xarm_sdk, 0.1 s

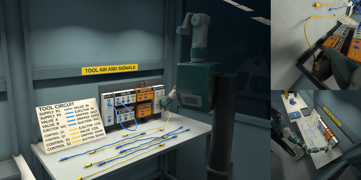R 569 -598 111, 65 -40 -65, 22 91 -34, 3, tips 19 34 106, 18 58 108, 7 45 62, -10 43 56, -22 42 51. Base. Camera -339 1050 661, 58 -79 -21, -81 -59 1
arm.set_servo_cartesian([569.0, -597.9, 111.4, -152.4, 42.9, -173.9])
arm.set_gripper_position(24)
arm.move_thumb(19.3, 34.0, 106.3)
arm.move_index(18.3, 58.4, 107.7)
arm.move_middle(6.5, 45.1, 62.5)
arm.move_ring(-9.9, 43.2, 55.8)
arm.move_little(-22.5, 42.4, 50.9)
base.move(0.0, 0.0, 0.0)

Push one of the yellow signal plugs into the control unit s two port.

arm.set_servo_cartesian([563.8, -597.2, 109.2, -152.4, 42.8, -174.1])
arm.set_gripper_position(1)
arm.move_thumb(19.3, 52.0, 96.3)
arm.move_index(22.8, 40.0, 95.1)
arm.move_middle(6.5, 45.1, 62.6)
arm.move_ring(-10.0, 43.2, 55.9)
arm.move_little(-21.7, 42.4, 50.1)
base.move(0.2, -0.1, 0.1)
